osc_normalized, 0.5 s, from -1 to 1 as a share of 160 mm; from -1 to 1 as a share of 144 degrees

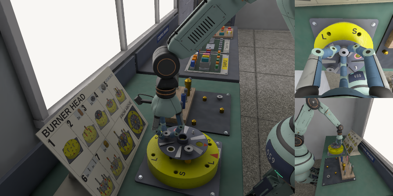R 452 -45 965, 0 0 -100, -80 -60 0, 22, tips 0 -19 146, 16 9 146, -17 9 145. Base. Camera 542 529 1448, -5 -86 -51, -99 9 -5

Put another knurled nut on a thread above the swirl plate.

[0.000, -0.002, -0.007, 0.001, 0.000, -0.137, 0.73, 0.000, -0.069, 0.024, 0.085, 0.044, 0.042, -0.076, 0.042, 0.036, 0.000, 0.000, 0.000]
